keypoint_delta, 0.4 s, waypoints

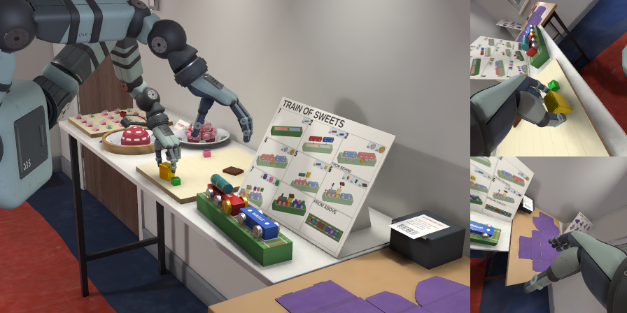R -24 357 1164, 0 100 0, 99 0 -13, 81, tips 13 -10 103, 18 89 104, 3 90 105, -11 90 102. L -191 631 1733, -1 100 0, -69 0 72, 31, tips 12 -9 104, 13 -70 106, 5 -36 62, -8 -34 56. Base. Camera 685, 0 33 95, 100 -1 0

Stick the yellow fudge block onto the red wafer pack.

R500500499499500500499500500 L500503499508500492492500510t500492500i500509500m500500500r500500500 B500500500
